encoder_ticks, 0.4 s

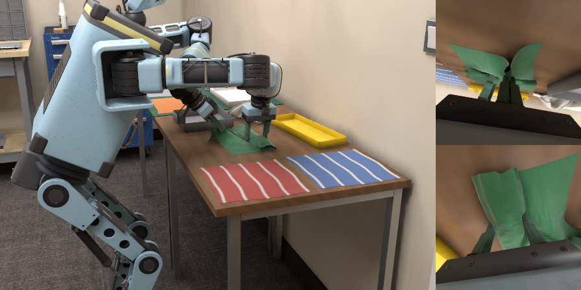R joints 120 16 -108 85 -81 67 -28, 523 -29 801, -6 13 -99, -100 -7 5, 59. L joints 128 5 -119 129 -133 88 -47, 407 11 836, 64 -1 -77, 0 100 -1, 2. Torso joints 373. Base. Camera -106 -1612 1381, 28 90 -34, 95 -30 -1
3413,2234,824,3012,1123,2810,1728,59,3509,2101,700,3513,532,3052,1513,2,373,0,0,2048

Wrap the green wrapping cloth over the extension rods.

3411,2231,822,3008,1122,2810,1729,44,3515,2103,706,3514,539,3052,1509,0,373,0,0,2048
